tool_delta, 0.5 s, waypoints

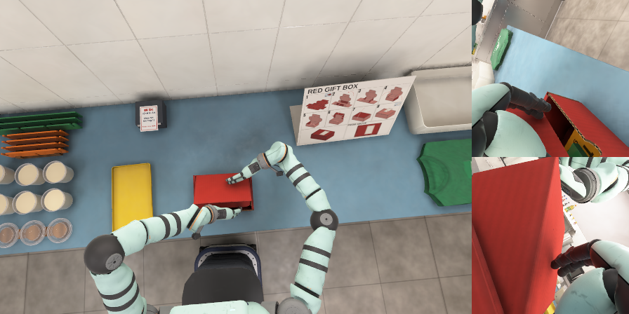R 2 1093 160, -59 80 -8, -66 -54 -52, 81, tips 13 -10 103, 17 88 104, 3 90 105. L -42 1075 26, 1 97 26, -100 0 2, 81, tips 13 11 103, 18 -89 104, 4 -90 105. Base. Camera 1990, 0 98 21, 100 0 0

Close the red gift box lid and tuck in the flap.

R500500500500500500489t500500499i501487503m500500500 L500500500500500500500t498500500i500500500m498502500 B500500500
